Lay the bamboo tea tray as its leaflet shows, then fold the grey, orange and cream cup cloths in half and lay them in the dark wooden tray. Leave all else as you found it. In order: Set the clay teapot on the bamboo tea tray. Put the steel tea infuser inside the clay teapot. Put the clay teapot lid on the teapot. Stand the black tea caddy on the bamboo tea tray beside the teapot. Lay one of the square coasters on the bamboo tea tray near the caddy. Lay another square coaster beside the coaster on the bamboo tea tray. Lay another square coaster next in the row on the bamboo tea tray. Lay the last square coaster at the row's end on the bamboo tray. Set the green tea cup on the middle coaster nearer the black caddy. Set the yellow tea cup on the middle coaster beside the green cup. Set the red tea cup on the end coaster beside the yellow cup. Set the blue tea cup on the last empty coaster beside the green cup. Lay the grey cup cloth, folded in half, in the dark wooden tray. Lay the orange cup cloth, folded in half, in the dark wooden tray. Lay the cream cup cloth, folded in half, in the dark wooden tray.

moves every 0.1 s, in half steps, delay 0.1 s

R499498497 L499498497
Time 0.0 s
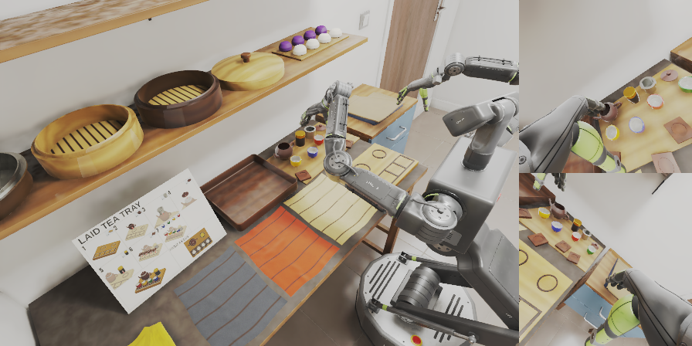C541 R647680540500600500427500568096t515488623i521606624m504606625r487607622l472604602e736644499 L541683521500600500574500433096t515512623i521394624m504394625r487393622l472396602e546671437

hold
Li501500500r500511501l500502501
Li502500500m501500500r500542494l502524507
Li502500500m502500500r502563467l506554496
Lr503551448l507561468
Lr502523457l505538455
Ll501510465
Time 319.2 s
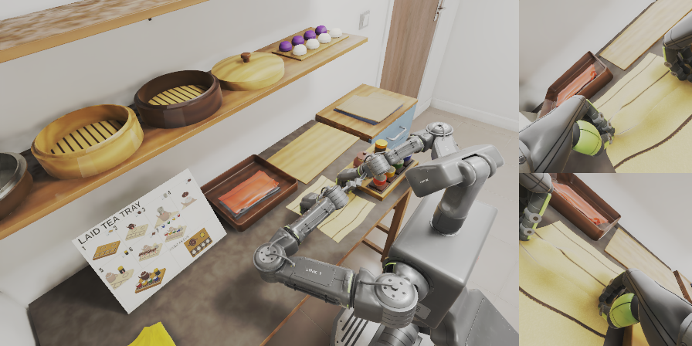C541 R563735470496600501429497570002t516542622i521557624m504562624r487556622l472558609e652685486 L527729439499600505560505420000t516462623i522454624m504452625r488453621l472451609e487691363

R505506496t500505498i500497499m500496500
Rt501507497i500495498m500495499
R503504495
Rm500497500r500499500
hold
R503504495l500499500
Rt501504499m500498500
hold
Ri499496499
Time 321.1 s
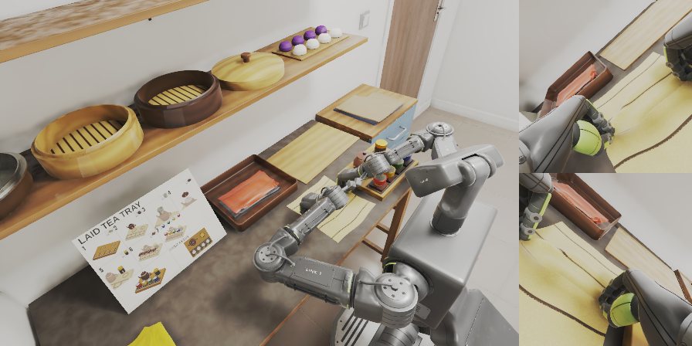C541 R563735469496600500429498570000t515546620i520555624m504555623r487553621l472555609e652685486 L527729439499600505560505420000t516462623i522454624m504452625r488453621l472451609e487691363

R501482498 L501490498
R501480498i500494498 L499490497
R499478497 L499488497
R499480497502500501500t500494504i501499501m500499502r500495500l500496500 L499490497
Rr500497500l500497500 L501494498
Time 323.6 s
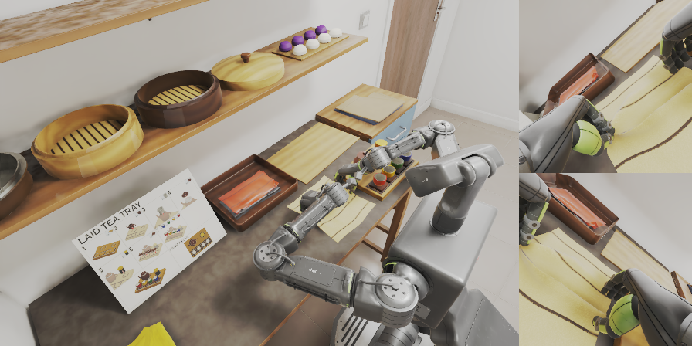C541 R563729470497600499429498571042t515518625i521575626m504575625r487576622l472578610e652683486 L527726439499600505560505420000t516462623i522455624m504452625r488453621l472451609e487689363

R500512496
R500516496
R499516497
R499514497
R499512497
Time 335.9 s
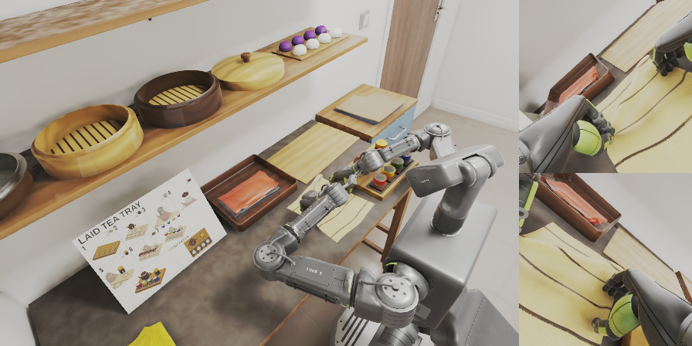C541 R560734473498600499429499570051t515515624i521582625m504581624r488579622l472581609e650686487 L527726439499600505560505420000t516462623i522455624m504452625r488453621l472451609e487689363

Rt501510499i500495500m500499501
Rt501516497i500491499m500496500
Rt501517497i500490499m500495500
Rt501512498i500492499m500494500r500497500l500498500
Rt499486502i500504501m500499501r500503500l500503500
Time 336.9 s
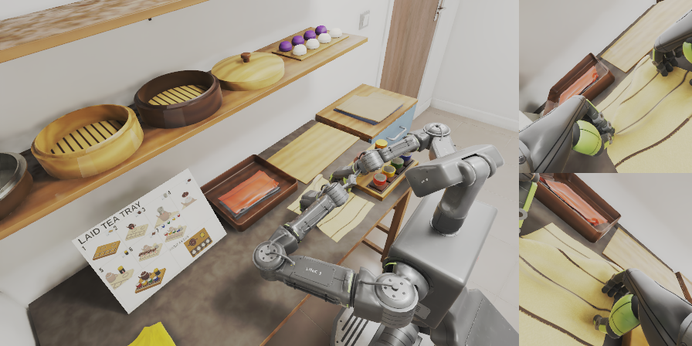C541 R559734473497600499429499570044t515518624i521578625m504578625r488579622l472581609e650686487 L527726439499600505560505420000t516462623i522455624m504452625r488453621l472451609e487689363

Rt500495500
hold
Rt500500501m500500501
R504504498t500502500
Rt500503500
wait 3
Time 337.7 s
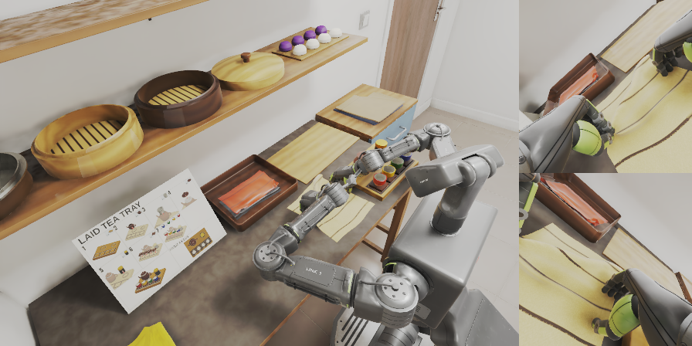C541 R559734473497600499429498570048t515515624i521578625m504578625r488579622l472581609e650686487 L527726439499600505560505420000t516462623i522455624m504452625r488453621l472451609e487689363

hold
Rt500503500i500498500m500499500r500494500l500494500
R505504496t501509499i500495499m500497499
R506504494t501516498i500492499m500495499
R507504492t501517497i500491499m500494499r500497500l500497500
Rt501514497i500493499m500494500r500497500l500497500
R506502494t500509498i500494499m500493500r500495500l500495500
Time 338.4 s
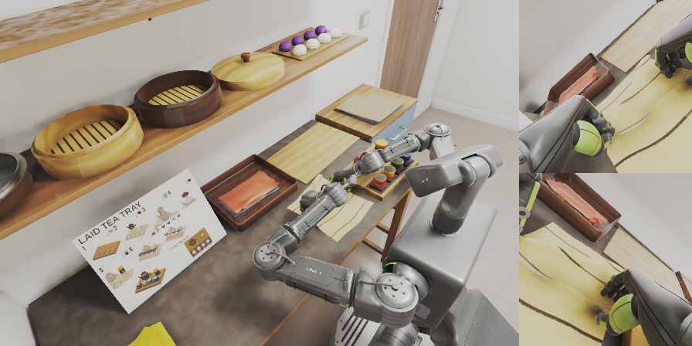C541 R560735473497600499429499570025t516531622i521569624m504575624r488572622l472574609e650686487 L527726439499600505560505420000t516462623i522455624m504452625r488453621l472451609e487689363

R507502492t500506499i500495499m500493500r500495500l500495500
R505504491i500495500m500494500r500495500l500496500
R505504491t500503500i500496500m500494500r500496500l501496500
R505504491t500503500i500497500m500495500r500496500l501496500
R507504492t500504499i500496499m500494500r500496500l500496500
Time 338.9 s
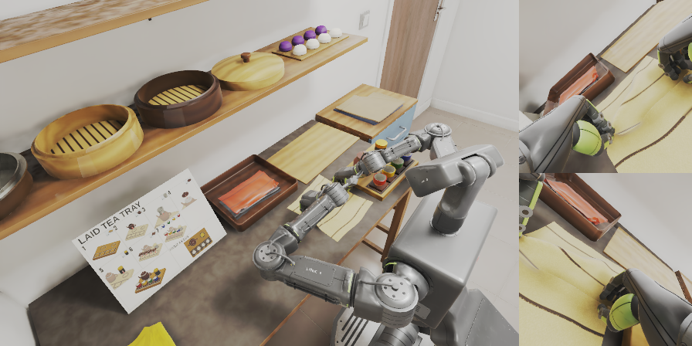C541 R561735472497600499429498571010t516539621i521561624m504568624r488565622l472567609e651686486 L527726439499600505560505420000t516462623i522455624m504452625r488453621l472451609e487689363

R507504492l500497500
R505504491t500500501i500499500r500497500l500497500
Rt499496502i500501501
R503502495t499493502i500503501m500499501r500498500l500498500
Rt499494502i500502501r500498500l500498500
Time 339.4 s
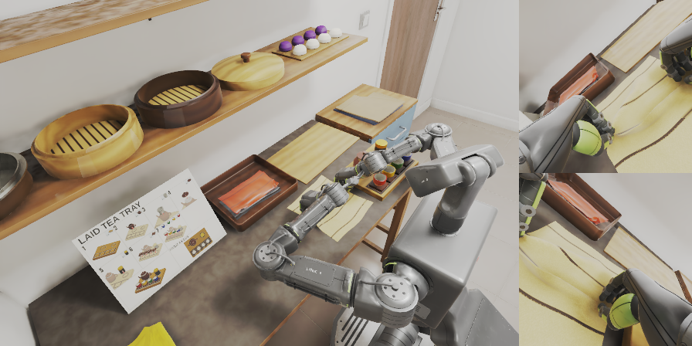C541 R561735471497600499429499571006t516540621i521559624m504564624r488560622l473562609e651686486 L527726439499600505560505420000t516462623i522455624m504452625r488453621l472451609e487689363

Rt500494502
Ri500501501
Rt500496502i500501501
R501496498500500500500t500495502
R501490498m500499501r500499500l500499500
R499486497t499498500m500498500r500498500l500498500
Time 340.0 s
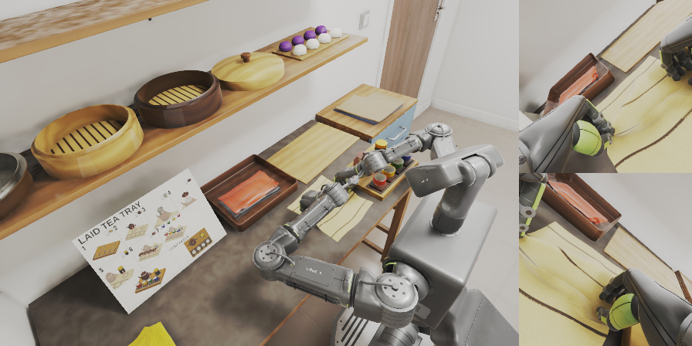C541 R561734471497600499429499570014t516533624i521562625m504563625r488559622l472560609e651686486 L527726439499600505560505420000t516462623i522455624m504452625r488453621l472451609e487689363

R497482498t499495500i500504500m500502500r500507500l500508500
R494482503501500498500t500505500i500495500m500495500r500494500l500495500
R489486507t500505500i500495500m500496500r500494500l500495500
R486492508r500494499l501494500
R488498509502500501500t500505500i500494500m500495500r500494499l501494500
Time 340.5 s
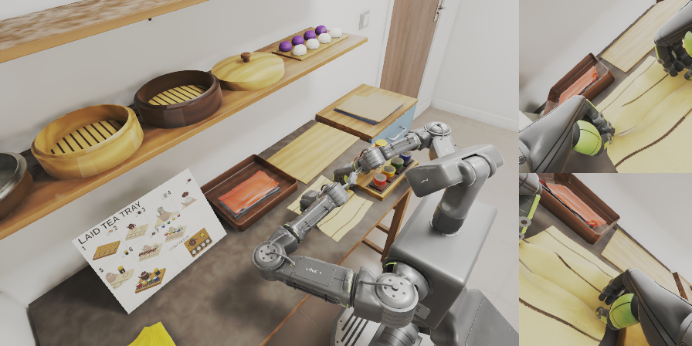C541 R560731473498600499429499570009t515535624i521558625m504559625r488554622l472557609e650685487 L527726439499600505560505420000t516462623i522455624m504452625r488453621l472451609e487689363

R489500507t500504500i500495500r500495500l500495500
R493502505t500504500i500494500m500496500r500498500l500497500
R494504503501500503500t500505500i500495500m500495500
R496506502t500503500i500498500m500498500
R498506499t500505498i500496498m500499499
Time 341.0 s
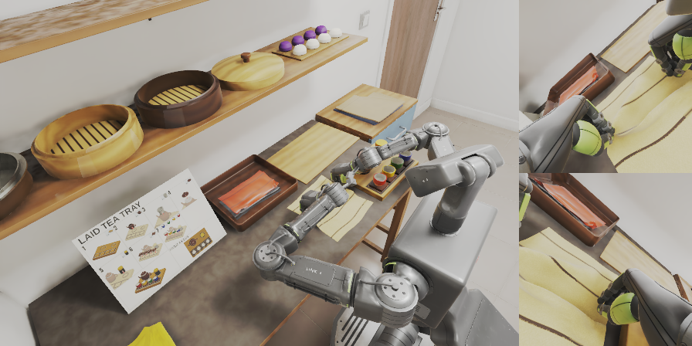C541 R557732475497600500429498570000t515541625i521552626m504553625r488551621l472553609e648685487 L527726439499600505560505420000t516462623i522455624m504452625r488453621l472451609e487689363

R499502497t501511496i499493497m500497499
Rt501514495i499491497m500496499
Rt501504499i499496499m500499500
Ri500496499
Rt501503499
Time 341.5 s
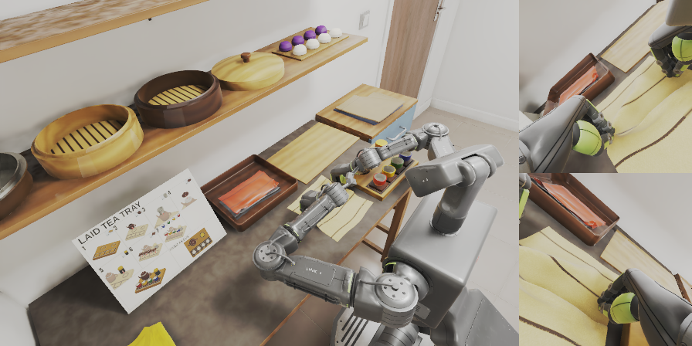C541 R557733475497600500429498570000t515543624i521552626m504551625r488551621l472553609e648686487 L527726439499600505560505420000t516462623i522455624m504452625r488453621l472451609e487689363

R501502498t501503499
R501504498
R499504497
R499502497
R499502497
R501502498i500497499
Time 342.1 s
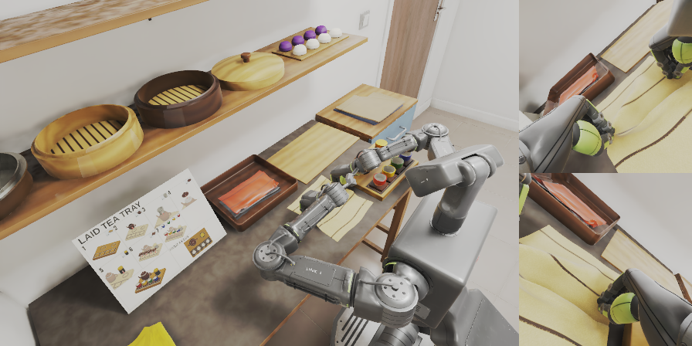C541 R557734475497600500429498570000t515542624i522552626m504551625r488551621l472553609e648686487 L527726439499600505560505420000t516462623i522455624m504452625r488453621l472451609e487689363

R501502498t501505498i499496498r500496500l500496500
R499504497t502512496i499492497m500498499
R497502501t502517494i498490496m500496499
R496502502i499490496
R493502505
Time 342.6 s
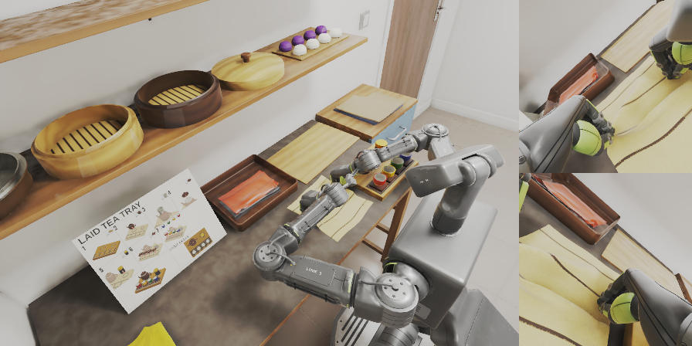C541 R557734475496600500429498570000t514544624i521550626m504551624r488547622l472549610e648686487 L527726439499600505560505420000t516462623i522455624m504452625r488453621l472451609e487689363

R492502507i499489496
R488502509
R488502509
R488502509
R487502511
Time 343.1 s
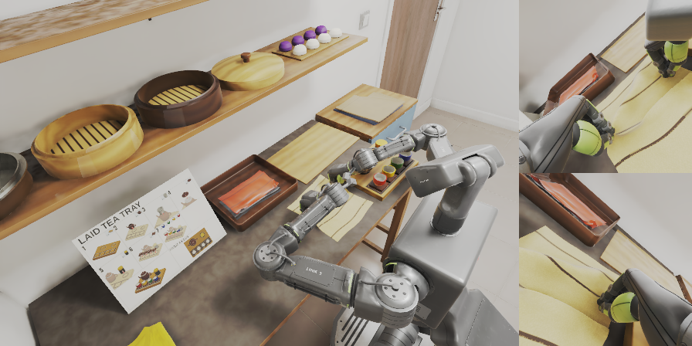C541 R554734477497600500429498570000t513544624i521550626m504550624r488547621l472549609e646687487 L527726439499600505560505420000t516462623i522455624m504452625r488453621l472451609e487689363

R487502511
R488502509
R489502507
R492502507
R494502506
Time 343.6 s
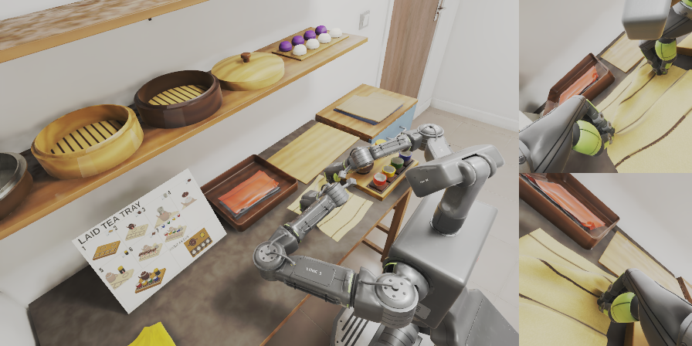C541 R551734480497600500429498570000t513544624i521550626m504550625r488547621l472549609e644687488 L527726439499600505560505420000t516462623i522455624m504452625r488453621l472451609e487689363

R496502502
hold
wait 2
R499498497
R498494499
R498488499t504516493m501497498
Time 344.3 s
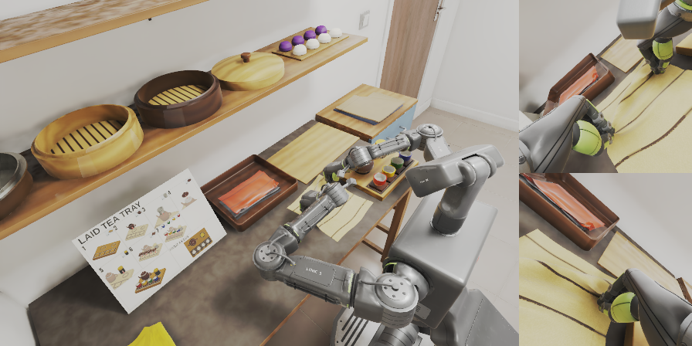C541 R550734481497600500429498570000t513544624i521550626m504550625r488547621l472549609e644687488 L527726439499600505560505420000t516462623i522455624m504452625r488453621l472451609e487689363

R502484497
R507482492
R509484489t503507497i500497499m500502500r499506501l499506501
R510488487t502491500i500509500m500512501r500511500l498515501
R512492486t502481501i501517501m500519502r499519500l500521500
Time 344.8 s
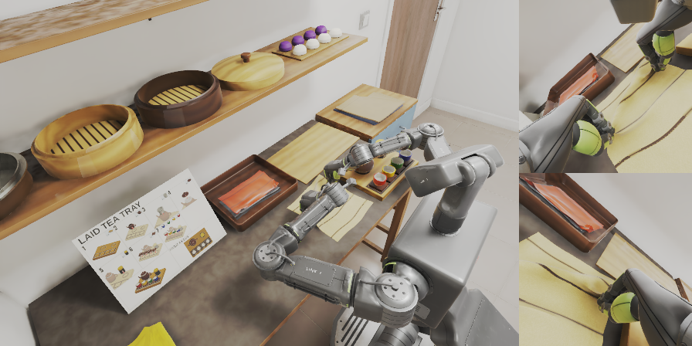C541 R551731480497600500429498570000t513544624i521550626m504551625r488548622l472550610e644686488 L527726439499600505560505420000t516462623i522455624m504452625r488453621l472451609e487689363

R515494486t501480501i500517500m500514500r500514500l501518499
R514496483i500513500m500509500r500510500l502509499
R512498484499500497500r501506500l501504499
R511500485
R509500489r500503500
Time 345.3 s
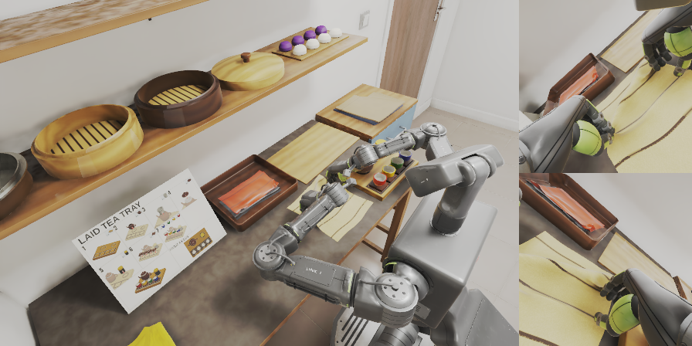C541 R555730477497600500429498571030t515524624i521569626m504570626r487568622l473572609e646685487 L527726439499600505560505420000t516462623i522455624m504452625r488453621l472451609e487689363

R507502492
R506502494
hold
hold
hold
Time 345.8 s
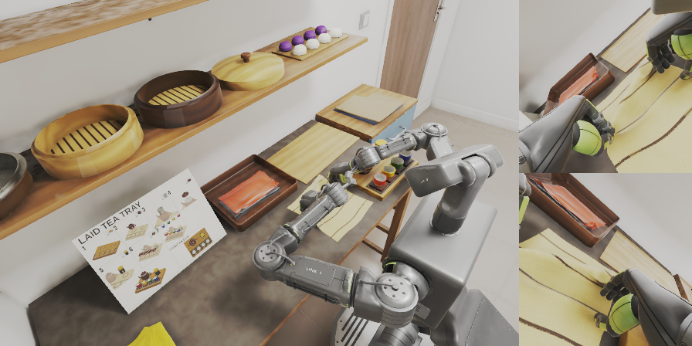C541 R556731475498600499429499571032t515523624i521570626m504570626r487571622l473573609e647686487 L527726439499600505560505420000t516462623i522455624m504452625r488453621l472451609e487689363

hold
R499498497
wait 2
R501500498
R502506497
R502512497
R502512497501500503500
R501510498
R501508498
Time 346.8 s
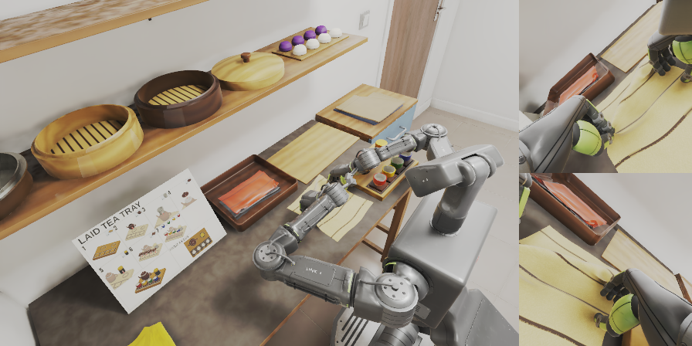C541 R557734475497600500429498571032t515523624i521570626m504570626r487571622l473573609e648687487 L527726439499600505560505420000t516462623i522455624m504452625r488453621l472451609e487689363

R499506497
Rt500501500
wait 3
R501504498
hold
Rt501502500m499500500
hold
hold
R499504497
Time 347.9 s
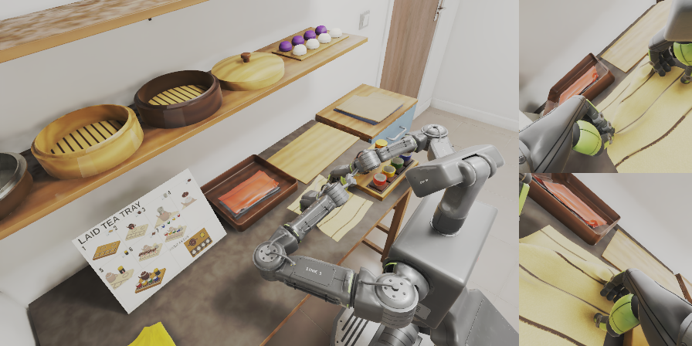C541 R557734475497600500429498570032t515523624i521570626m503570625r487571622l473573609e648687487 L527726439499600505560505420000t516462623i522455624m504452625r488453621l472451609e487689363

hold
Rt500505500i500493499m500495500r500495500l500495500
hold
Ri500493500r500495500l500495500
Rt501501500i500496500m501495500r500495500l500495500
Ri500495500m501495500r500495500l500495500
Ri500494500m500495500r500495500l500495500
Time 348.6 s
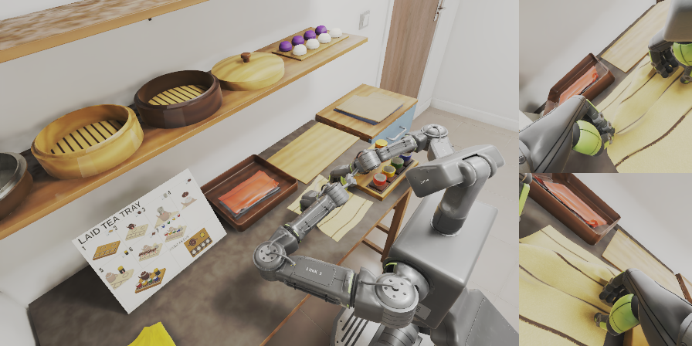C541 R557734475497600500429498571024t514524625i521562625m504564625r487564622l472565609e648687487 L527726439499600505560505420000t516462623i522455624m504452625r488453621l472451609e487689363

Rm500495500r500494500l500495500
Ri500495500m500495500r500494500l500495500
Ri500494500m500495500r500494500l500495500
Ri500494500m500495500r500494500l500495500
Ri500494499m500495500r500494500l500495500
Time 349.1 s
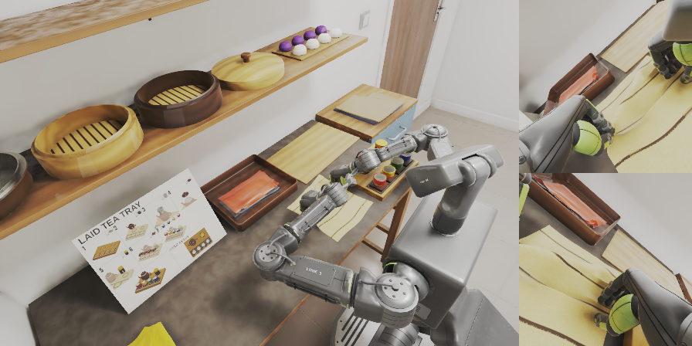C541 R557734475497600500429498571017t515523625i521554626m504557625r487555622l472557609e648687487 L527726439499600505560505420000t516462623i522455624m504452625r488453621l472451609e487689363

R502504497i500494498m500495500r500494500l500495500
Rm500495500r500495500l500495500
Rm500495500l501495500
Rt500501500m500495500
Rt501512498i499499500m500499499
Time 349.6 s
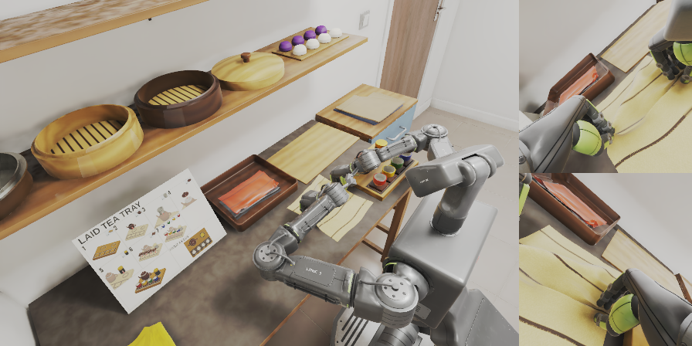C541 R557734475496600500429498571010t515523625i521547624m504549625r487547622l472550609e648687487 L527726439499600505560505420000t516462623i522455624m504452625r488453621l472451609e487689363

Rt501519496i499496498m500498498
R499506497t502524494i499493497m500498498
Ri499493497m500497499
hold
Rm501496499
R501504498t502516495i499492496
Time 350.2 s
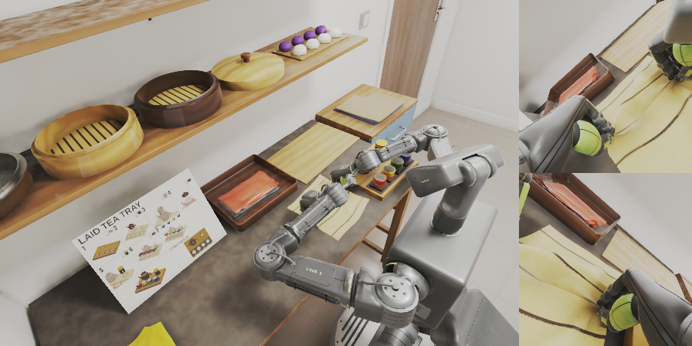C541 R557734475496600500429498571000t515533624i520546624m504547624r487547622l473549609e648687487 L527726439499600505560505420000t516462623i522455624m504452625r488453621l472451609e487689363

hold
hold
R499504497502500501500
hold
hold
hold
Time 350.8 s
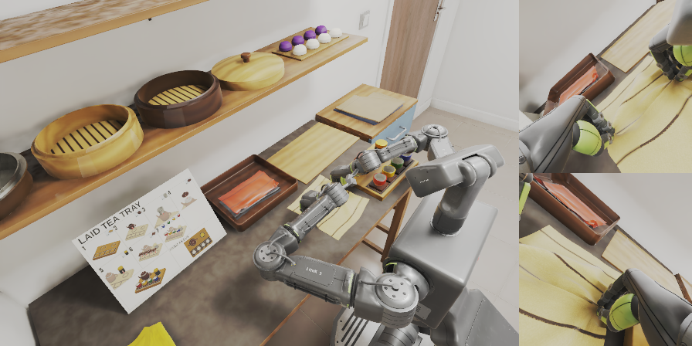C541 R557734475496600501429497570000t515534624i520547624m505547624r487547622l473549609e648688487 L527726439499600505560505420000t516462623i522455624m504452625r488453621l472451609e487689363

R499506497502500501500
hold
R501504498
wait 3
R499500497 L499496497
R499496497 L499494497
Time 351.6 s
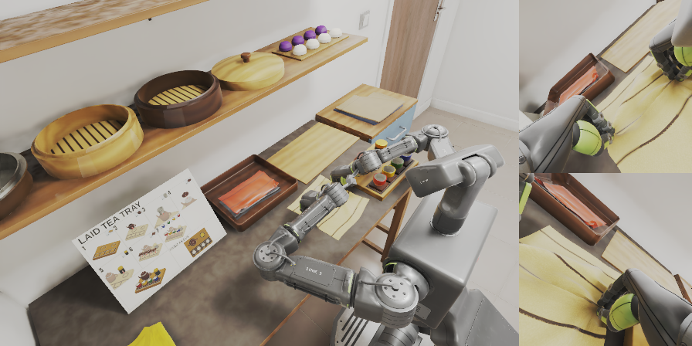C541 R557734475495600501429496570000t515534624i520547624m505547625r487547622l473549609e648688487 L527726439499600505560505420000t516462623i522455624m504452625r488453621l472451609e487689363

R499492497m500496498
R499486497 L501494498
R502482497i500490496 L501492498
R502478497 L499490497
R501478498 L499490497
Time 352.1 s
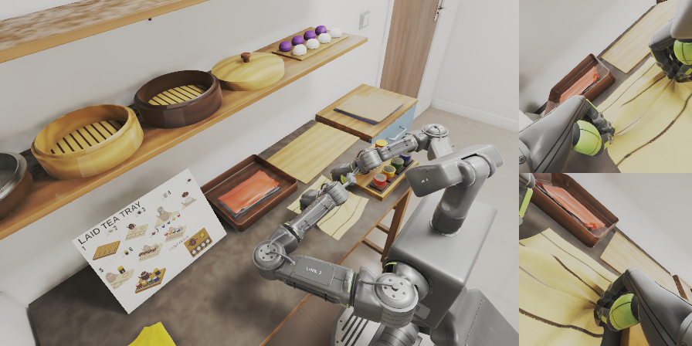C541 R557732475495600501429496570000t515535623i522547625m504547624r487547622l473549609e648687487 L527724439499600505560505420000t516462623i522455624m504452625r488453621l472451609e487689363

R502478497t501515495 L499490497
R502476497m500496498 L501492498
R504476498 L501492498
R504478498t501515495 L499490497
R502480497 L499490497
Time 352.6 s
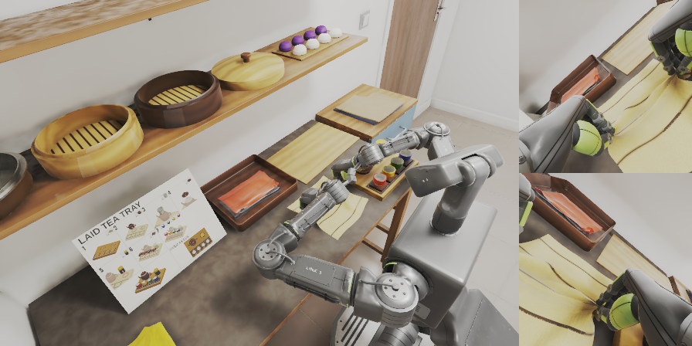C541 R558726475495600501429496571000t516536623i523547625m504546624r487547622l473549609e649685487 L527723439499600505560505420000t516462623i522455624m504452625r488453621l472451609e487688363

R502482497 L499492497
R502484497 L501494498
R502486497t501515495 L501494498
R502488497m501496499
hold
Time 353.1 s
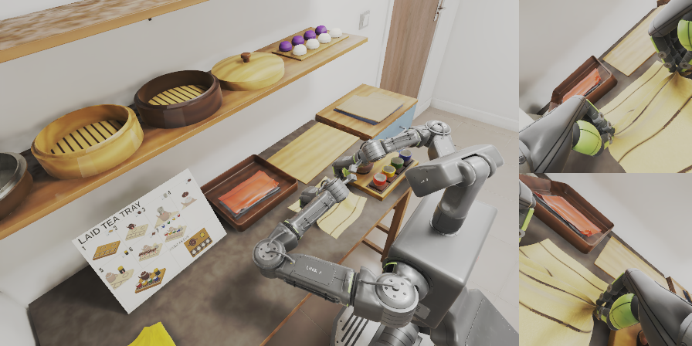C541 R558722474495600501429496571000t516536624i523547625m504546624r487547622l473549609e649683487 L527721439499600505560505420000t516462623i522455624m504452625r488453621l472451609e487687363

Rt501516495
hold
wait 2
R501494498 L499494497
R501488498502498501500 L499488497500498500500
R501484498502496501500 L499484497502496501500
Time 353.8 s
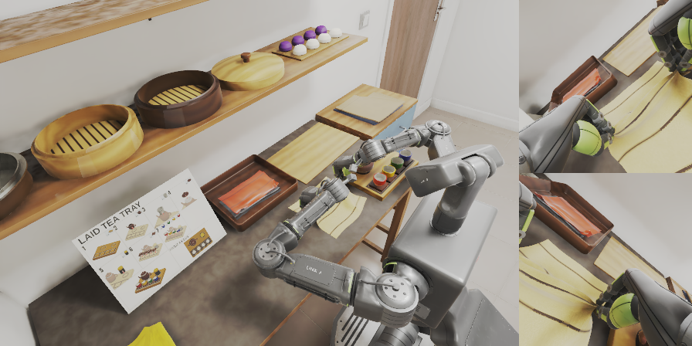C541 R558721474495600501429496570000t516536624i523548625m504546625r487547622l473549609e649683487 L527721439499600505560505420000t516462623i522455624m504452625r488453621l472451609e487687363

R502482497502496501500 L498482499502496501500
R502480497502496501500 L498480499502496501500
R502478497502494501500 L498478499502494501500
R502474497502494501500 L498476499502492501500
R502470497501494503500 L497472498501492503500
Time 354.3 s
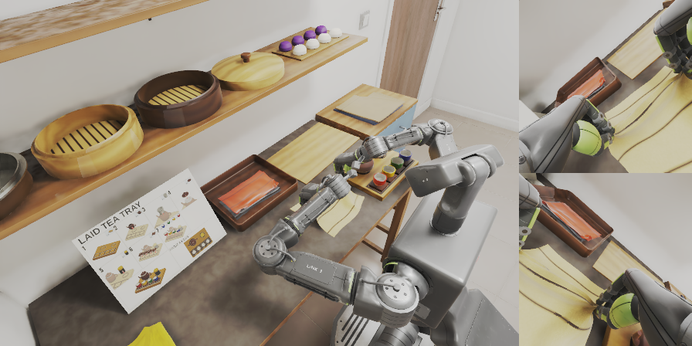C541 R559717474494600502426494567000t516536624i523548625m504546625r487547622l473549609e650682487 L526716439498600506563506423000t516462623i522455624m504452625r488453621l472451609e487684365

R502468497502494501500 L497468498
R501466498503496502500 L497466501503498502500
R500462496502500504500 L497464501505500503500
R500460496502502504500e498482499 L497460498504502505500
R500458496505502503500e496480500 L497458498502502504500
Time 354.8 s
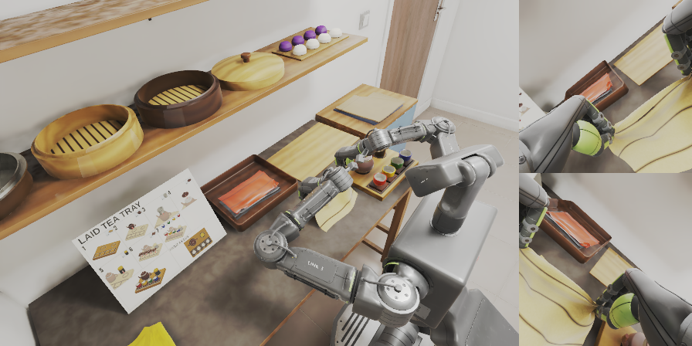C541 R559708474492600504424492564000t516536624i523548625m504546625r487547622l473549609e651679486 L525708440496600508566509425000t516462623i522455624m504452625r488453621l472451609e488680366

R502458497505504503500e496482500 L497460498502502504500
R502460497502504504500 L496462500504502505500
R501464498502502504500 L498466499e500474496
R499468497503502502500 L498468499503502502500e501470494
R500470496503502502500 L498470499503504502500e500472491
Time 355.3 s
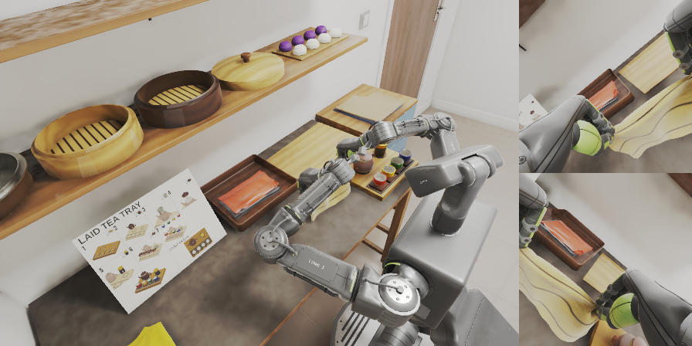C541 R559698474489599507426487566000t516536624i523548625m504546625r487547622l473549609e650674486 L525698440493599511564513425000t516462623i522455624m504452625r488453621l472451609e488673366

R500472496503500502500 L497474498503502502500e502472492
R499476497503500502500 L498478496e502474492
R501478498 L499480497501502503500
R502482497501502503500 L498482499501502503500
R500486496 L498484499
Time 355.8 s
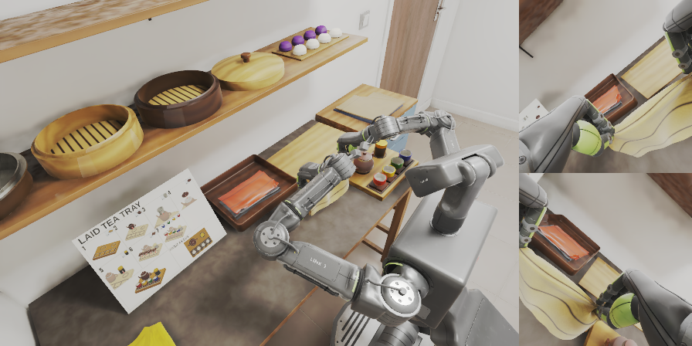C541 R559691474487599510427484566000t516536624i523548625m504546625r487547622l473549609e649672486 L524691440491599513562516424000t516462623i522455624m504452625r488453621l472451609e489666363

R499488497502502501500 L499488497502500501500
hold
hold
hold
hold
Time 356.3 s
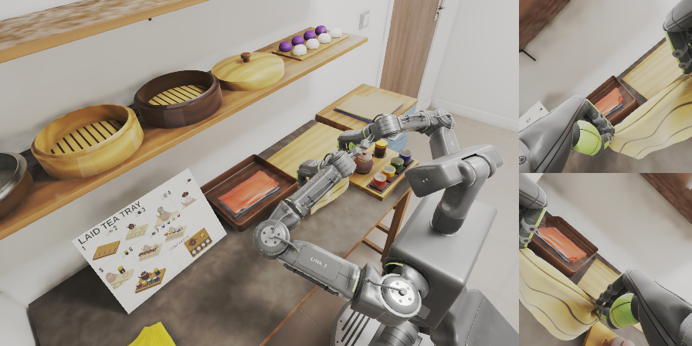C541 R559689474486598511428483567000t516536624i523548625m504546625r487547622l473549609e648671486 L524689441490598514562517423000t516462623i522455624m504452625r488453621l472451609e489665363

hold
L500498496
hold
hold
hold
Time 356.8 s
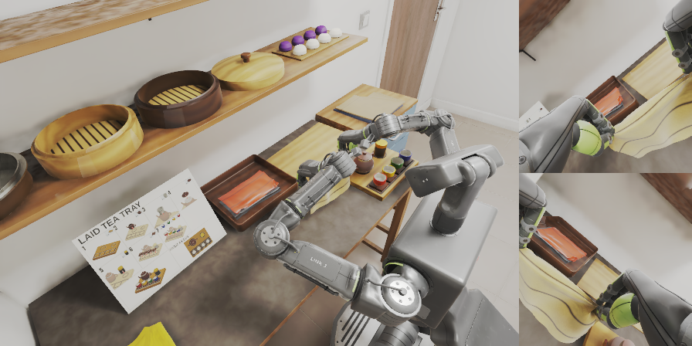C541 R559689474486598511428483567000t516536624i523548625m504546625r487547622l473549609e648671486 L524689440490598514562517423000t516462623i522455624m504452625r488453621l472451609e489665363

hold
hold
hold
hold
hold
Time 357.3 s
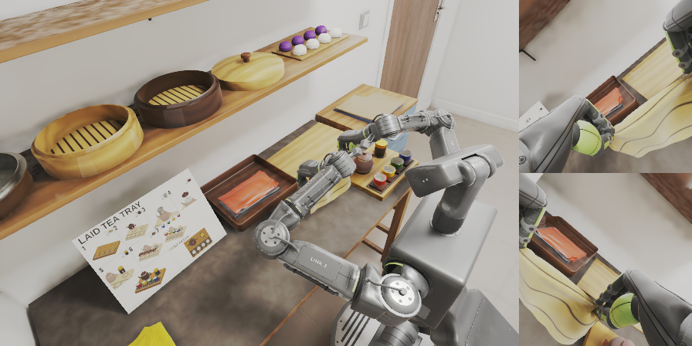C541 R559689474486598511428483567000t516536624i523548625m504546625r487547622l473549609e648671486 L524689441490598514562517423000t516462623i522455624m504452625r488453621l472451609e489665363

hold
hold
hold
hold
hold
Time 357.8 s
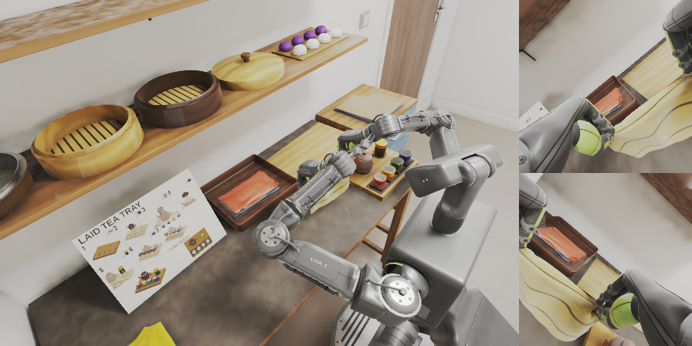C541 R559689474486598511428483567000t516536624i523548625m504546625r487547622l473549609e648671486 L524689441490598514562517423000t516462623i522455624m504452625r488453621l472451609e489665363

hold
hold
hold
hold
B502503500
B510511500
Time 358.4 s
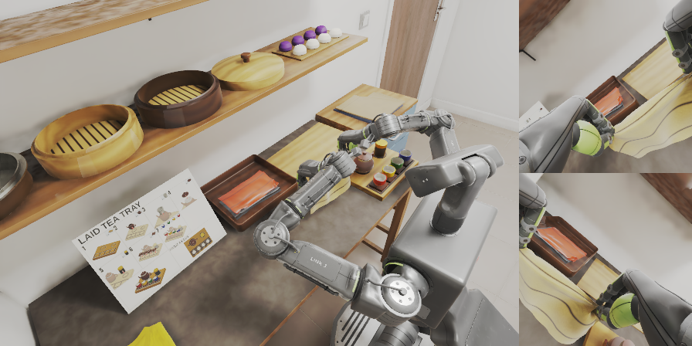C541 R559689474486598511428483567000t516536624i523548625m504546625r487547622l473549609e648671486 L524689441490598514562517423000t516462623i522455624m504452625r488453621l472451609e489665363

B521522500
L489502496 B527530500
B526530500
B519521501
B508509500
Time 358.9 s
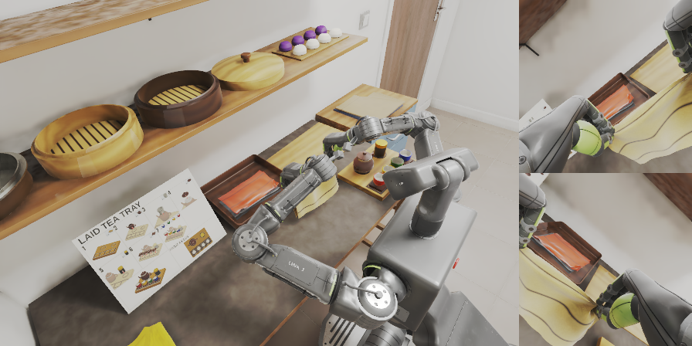C541 R542689472487599511428483567000t516536624i523548625m504546625r487547622l473549609e632671485 L507689438490599514562517424000t516462623i522455624m504452625r488453621l472451609e473666361

hold
hold
hold
hold
hold
